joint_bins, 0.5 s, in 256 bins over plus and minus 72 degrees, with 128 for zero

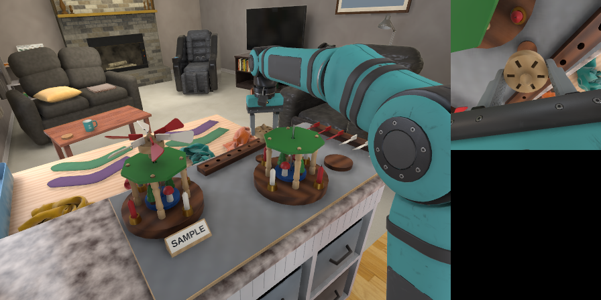R joints 32 10 85 0 85 11, 658 -370 990, 0 0 -100, 68 73 0, 61. Camera 177 256 1350, 64 -60 -48, -70 -71 -5

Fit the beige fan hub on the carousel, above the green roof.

130 122 119 128 144 110 124
